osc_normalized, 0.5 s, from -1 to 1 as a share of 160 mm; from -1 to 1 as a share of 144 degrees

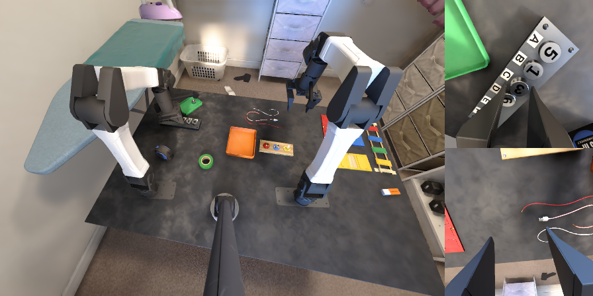R 399 -296 867, 1 1 -100, 3 100 1, 75. L 398 224 777, 1 1 -100, -95 -32 -1, 35. Camera -94 3 1368, 50 3 -87, 5 -100 0

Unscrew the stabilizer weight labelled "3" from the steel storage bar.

[0.000, 0.000, 0.000, 0.000, 0.000, 0.000, -1.00, 0.026, -0.007, 0.050, 0.001, -0.005, -0.333, -0.09]
